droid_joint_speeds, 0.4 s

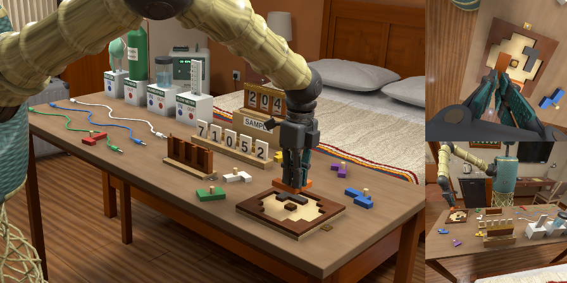R joints 151 55 4 103 -62 -58 -86, 655 -567 127, 0 1 -100, 98 19 0, 8. Torso joints 607. Camera -189 -1414 665, 54 76 -36, 82 -57 1

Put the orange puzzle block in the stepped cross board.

[-0.22, 0.03, 0.03, -0.03, -0.08, 0.17, 0.00, 1.00, -0.001]
